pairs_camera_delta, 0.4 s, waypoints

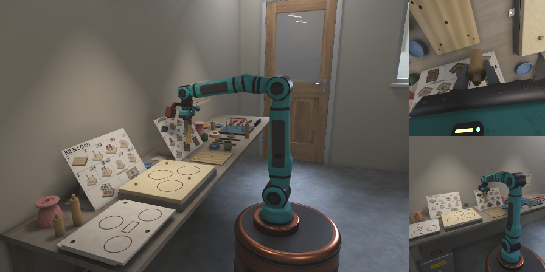R -101 -46 1783, 3 96 28, -44 26 -86, 33. Base. Camera 648, -3 -96 -27

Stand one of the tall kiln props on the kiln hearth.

position x=+0 y=+0 z=+0 rotation rx=-0.1 ry=+0.0 rz=+0.0 grip=-33 | base forward=+51 left=+93 turn_left=+0.0
